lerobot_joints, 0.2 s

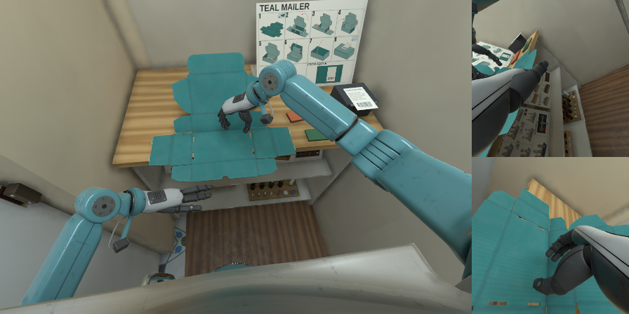R joints 54 20 -48 79 59 -69 -24, 549 -69 916, 2 -5 -100, 46 89 -3, 46, tips 15 17 124, 21 78 125, 4 78 125. L joints -2 24 -16 116 54 -70 -49, 336 125 820, 5 -13 -99, -34 93 -14, 28, tips 55 -104 74, 26 -140 101, 5 -154 102. Torso joints 352. Base. Head -8 57. Camera 123 -9 1395, 55 -8 -83, -14 -99 0
{"right_j1.pos": 54.3, "right_j2.pos": 19.7, "right_j3.pos": -48.5, "right_j4.pos": 79.3, "right_j5.pos": 58.6, "right_j6.pos": -69.0, "right_j7.pos": -24.3, "right_grip.pos": 48, "right_thumb_x.pos": 15.4, "right_thumb_y.pos": 16.6, "right_thumb_z.pos": 124.3, "right_index_x.pos": 20.9, "right_index_y.pos": 77.5, "right_index_z.pos": 125.1, "right_middle_x.pos": 4.3, "right_middle_y.pos": 77.8, "right_middle_z.pos": 125.0, "left_j1.pos": -1.6, "left_j2.pos": 23.8, "left_j3.pos": -15.6, "left_j4.pos": 115.8, "left_j5.pos": 53.8, "left_j6.pos": -70.0, "left_j7.pos": -48.9, "left_grip.pos": 29, "left_thumb_x.pos": 55.3, "left_thumb_y.pos": -104.1, "left_thumb_z.pos": 74.2, "left_index_x.pos": 26.1, "left_index_y.pos": -140.5, "left_index_z.pos": 100.8, "left_middle_x.pos": 4.6, "left_middle_y.pos": -153.5, "left_middle_z.pos": 102.0, "t1.pos": 352.1, "forward.pos": 0.0, "left.pos": 0.0, "turn_left.pos": 0.0, "pan.pos": -7.9, "tilt.pos": 56.6}

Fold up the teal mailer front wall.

{"right_j1.pos": 52.1, "right_j2.pos": 17.9, "right_j3.pos": -49.5, "right_j4.pos": 74.6, "right_j5.pos": 57.0, "right_j6.pos": -64.2, "right_j7.pos": -27.2, "right_grip.pos": 49, "right_thumb_x.pos": 15.5, "right_thumb_y.pos": 16.2, "right_thumb_z.pos": 124.4, "right_index_x.pos": 20.9, "right_index_y.pos": 77.9, "right_index_z.pos": 125.1, "right_middle_x.pos": 3.8, "right_middle_y.pos": 77.7, "right_middle_z.pos": 125.0, "left_j1.pos": -0.8, "left_j2.pos": 22.6, "left_j3.pos": -16.8, "left_j4.pos": 112.7, "left_j5.pos": 53.5, "left_j6.pos": -68.8, "left_j7.pos": -51.2, "left_grip.pos": 29, "left_thumb_x.pos": 55.3, "left_thumb_y.pos": -104.0, "left_thumb_z.pos": 74.2, "left_index_x.pos": 26.4, "left_index_y.pos": -143.4, "left_index_z.pos": 97.1, "left_middle_x.pos": 4.6, "left_middle_y.pos": -153.6, "left_middle_z.pos": 101.8, "t1.pos": 351.7, "forward.pos": 0.1, "left.pos": -0.1, "turn_left.pos": 0.0, "pan.pos": -7.7, "tilt.pos": 56.6}
